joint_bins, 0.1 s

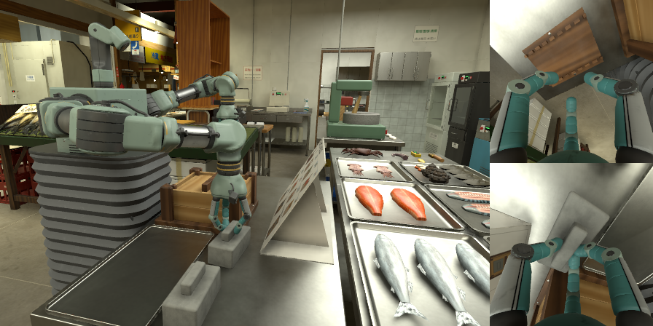R joints 91 38 -98 92 -120 99 30, 536 -215 76, 0 -1 -100, -99 11 0, 14, tips 0 -22 146, 6 9 142, -7 9 142. L joints 125 64 -111 125 -108 110 -68, 374 313 220, 0 0 -100, -1 -100 0, 45, tips 0 30 147, 26 -15 147, -26 -15 146. Torso joints 325. Base. Camera 743 -902 427, -23 94 -24, 97 24 1

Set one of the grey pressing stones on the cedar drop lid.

136 129 129 130 131 135 126 0 128 128 128 128 128 128 127 128 128 128 128 128 129 128 128 128 80 128 128 128 128 128 128 128 128 128 128 128 128 128
